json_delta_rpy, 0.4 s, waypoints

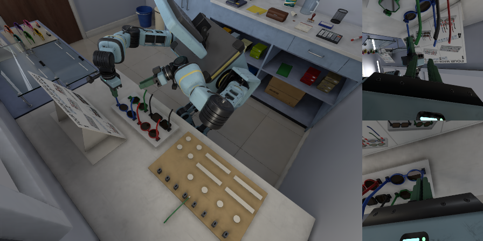R 616 -70 109, 1 0 -100, 28 -96 0, 4. L 495 31 205, 87 -29 -41, 43 84 32, 26. Base. Camera 702 662 793, -35 -49 -80, -85 52 6

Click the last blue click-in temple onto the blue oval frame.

{"right": {"position": {"x": -0.3, "y": 0.0, "z": -13.4}, "rotation": {"roll": -0.2, "pitch": 0.5, "yaw": 0.0}, "grip": 0.00}, "left": {"position": {"x": 0.0, "y": -0.1, "z": 0.0}, "rotation": {"roll": -0.1, "pitch": 0.4, "yaw": 0.1}}, "base": {"forward": 0.0, "left": -0.2, "turn_left": 0.0}}
